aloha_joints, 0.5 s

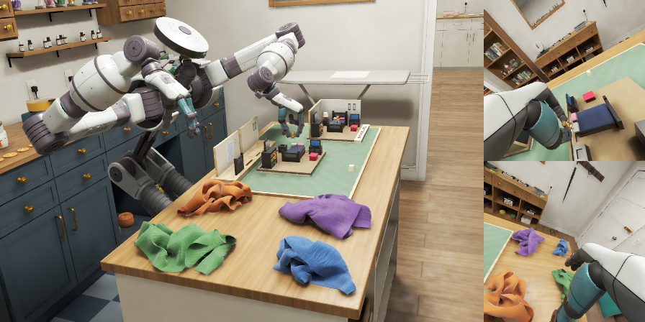R joints 132 99 -60 116 -97 93 -145, 523 -605 300, 1 0 -100, 93 -36 1, 119, tips 21 -14 152, 30 130 154, 6 130 155. L joints 152 28 -108 125 70 -88 113, 650 -1 109, 2 3 -100, -96 -28 -3, 4, tips 22 -41 153, 24 -76 154, 9 -55 79. Torso joints 276. Base. Camera 1311 -1730 670, -44 83 -34, 90 44 -7
[2.658, 0.492, -1.884, 2.179, 1.224, -1.536, 1.970, 0.03, 0.022, -0.041, 0.153, 0.024, -0.076, 0.154, 0.009, -0.055, 0.079, 2.308, 1.734, -1.044, 2.032, -1.696, 1.615, -2.524, 1.00, 0.021, -0.014, 0.152, 0.030, 0.130, 0.154, 0.006, 0.130, 0.155, 0.276, 0.000, 0.000, 0.000]

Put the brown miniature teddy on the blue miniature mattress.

[2.618, 0.433, -1.882, 2.097, 1.165, -1.449, 1.881, 0.00, 0.022, -0.048, 0.151, 0.025, -0.070, 0.153, 0.009, -0.055, 0.079, 2.310, 1.733, -1.041, 2.031, -1.694, 1.617, -2.524, 1.00, 0.021, -0.014, 0.152, 0.030, 0.130, 0.154, 0.006, 0.130, 0.155, 0.275, 0.000, 0.000, 0.000]
